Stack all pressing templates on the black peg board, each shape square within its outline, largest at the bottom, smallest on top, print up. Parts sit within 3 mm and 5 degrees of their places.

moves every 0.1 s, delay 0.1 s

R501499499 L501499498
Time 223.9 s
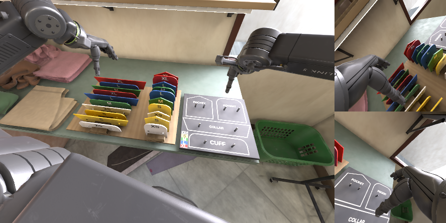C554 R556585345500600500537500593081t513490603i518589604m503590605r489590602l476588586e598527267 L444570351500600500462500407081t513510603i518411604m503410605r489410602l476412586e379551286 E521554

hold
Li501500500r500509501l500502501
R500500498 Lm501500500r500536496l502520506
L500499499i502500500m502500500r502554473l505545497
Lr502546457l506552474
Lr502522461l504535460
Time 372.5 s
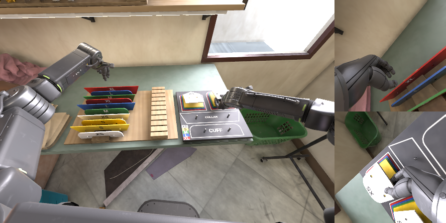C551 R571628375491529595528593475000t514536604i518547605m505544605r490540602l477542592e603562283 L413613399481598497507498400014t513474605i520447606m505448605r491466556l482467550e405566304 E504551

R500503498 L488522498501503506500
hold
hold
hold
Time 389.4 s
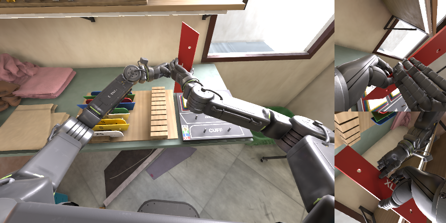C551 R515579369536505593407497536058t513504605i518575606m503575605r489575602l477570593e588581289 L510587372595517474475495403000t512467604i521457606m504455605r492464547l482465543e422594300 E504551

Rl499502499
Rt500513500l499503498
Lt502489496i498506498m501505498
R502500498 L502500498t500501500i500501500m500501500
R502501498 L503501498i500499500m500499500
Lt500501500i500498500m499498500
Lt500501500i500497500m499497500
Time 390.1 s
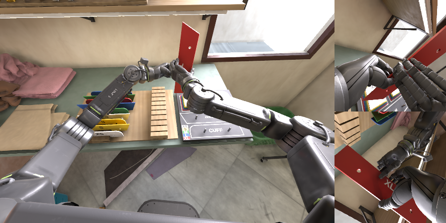C551 R515579369536505593407497536058t513504605i518574606m503575605r489574602l478569593e588582288 L511587372595517474475495403002t512469605i521456606m504454606r492464547l482465543e422594300 E504551

Lt500502500i500497500m499497500
L494498501t501506500i500493500m500495500r500501503l500500502
R500499499 L484496504t501505500i499494500m501496500l500501503
L469495509501499501500t501503500m502497500r500502506l501502505
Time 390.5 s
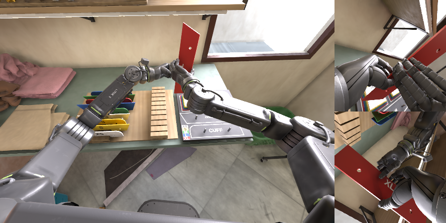C551 R515579369536505593407497536058t513504605i518575606m503575605r489574602l477569593e588582288 L510587373595517474475495403010t512473605i521451606m503450606r492464548l482465544e421594300 E504551

L455496511501499504500r500500504
R502500498500500501500 L444500511501499509500r500500503l500500503
R505503498498500503500 L438506507501498515500r500500502l500500502
R510507497495501505500 L437512503501498520500
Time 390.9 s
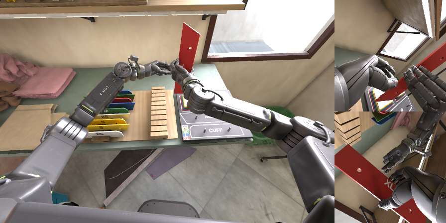C551 R515579369536505593407497536058t513504605i518575606m503575605r489574602l477570593e589582288 L498587376595521475476495403014t513474605i520448606m505448606r492465553l482467548e417592299 E504551

R516510496492502508500 L438516500502497523500
R521513495490503511500 L439517498502497525500r500500501l500500501
R525516494488503513500 L440518497502497525500
R526518493486503514500 L441516497502497525500
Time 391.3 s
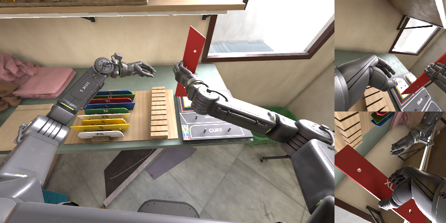C551 R521583368537517591408491539058t513504605i518575606m503575605r489574602l477570593e593583284 L475593377586546479481492402014t513474605i520448606m505448606r492466554l482467550e402584295 E504551

R527519494486504515500 L441515496503497525500r500501501
R527519494485505515500 L441513496503496526500
R526519494485505515500 L441512495503496526500
R526518493485506515500 L441510495504496525500
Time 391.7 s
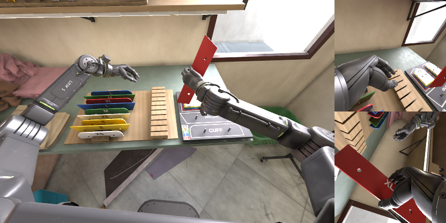C551 R528590366536535586412483544058t513504605i518575606m503575605r489574602l477571593e597584280 L458599377573567484487491401014t513474605i520448606m505448606r492466555l482467550e395580292 E504551

R526518493485506516500e515495487 L441509494504496525500
R525517493486507516500e514496487 L441509494504495525500
R524516494486508516500 L441508493504495525500
R523515494485509516500 L442511494504495524500
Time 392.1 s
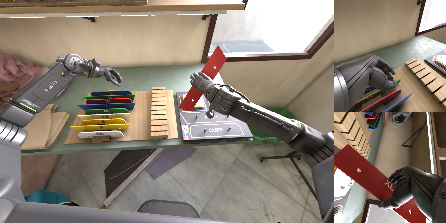C551 R537598363533557575420475554058t513504605i518575606m503575605r489574602l477571593e603583274 L435603376549587492495493400014t513474605i520448606m505448606r492466556l482467550e386573285 E504551

R522515494485509515500 L442514494504496524500
R520514494485510515500 L447521494504496523500
R519514493485510515500 L452529494504496521500
R517512493486512515500 L465533495503497516500
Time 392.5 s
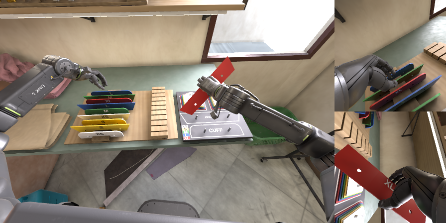C551 R544603361528574561431472567058t513504605i518575606m503575605r489574602l477571593e606582271 L415609375525597498501498400014t513474605i520448606m505448606r492467556l482467550e382571280 E504551

R516511493486512515500 L478531497502498510500
R514511494486513514500 L490523498
R513509494486513513500
R511508494486514513500 L500505499
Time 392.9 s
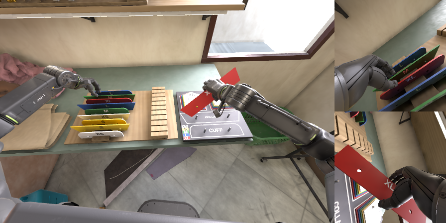C551 R549607359522586546444473578058t513504605i518575606m503575605r489574602l477571593e607582270 L408618375514599501504500400014t513474605i520448606m505448606r492467556l482467550e381573279 E504551

R510507494487514512500
R509509494487515512500
R509510494487515512500
R509511494487514512500
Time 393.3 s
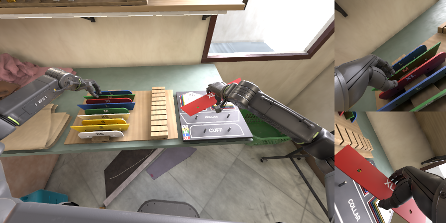C551 R552611357515594529461479589058t513504605i518575606m503575605r489574602l477571593e607583270 L407620375513599501504500400014t513474605i520448606m505448606r492467556l482467550e381573278 E504551

R509513494487514512500
R509515494487513511500
R509519494487513511500
R508525494489512510500
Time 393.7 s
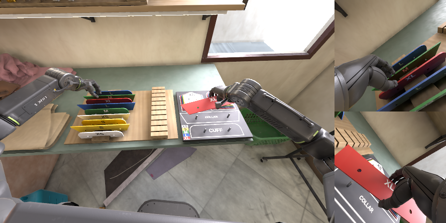C551 R555616354504599511480490597058t513504605i518575606m503575605r489574602l477571593e606584269 L407620375514599501504500400014t513474605i520448606m505448606r492467556l482467550e381573278 E504551

R507530494490511509500
R506531495493508506500
R504527497496505504500
R502519498
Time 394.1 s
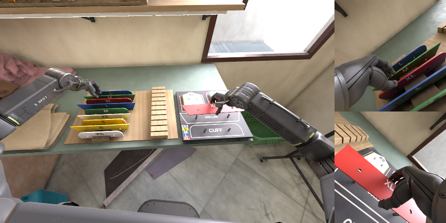C551 R556626353495600500492499600058t513504605i518575606m503575605r489574602l477571593e605588268 L407620375514599501504500400014t513474605i520448606m505448606r492467556l482467550e381573278 E504551

Rt499513499i499494500r501498500l500501499
hold
R500500499500500500500
hold
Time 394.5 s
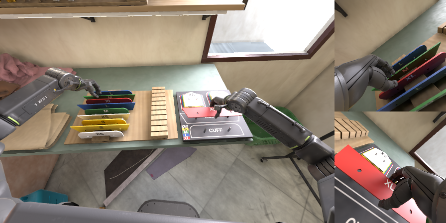C551 R557630352494600500493500600058t513504604i517575605m503575605r490574602l478570593e605589267 L407620375514599501504500400014t513474605i520448606m505448606r492467556l482467550e381573278 E504551

hold
R501504499500500499500e500498502 L500507499
R500509499 L501514499
R501515499 L501522499
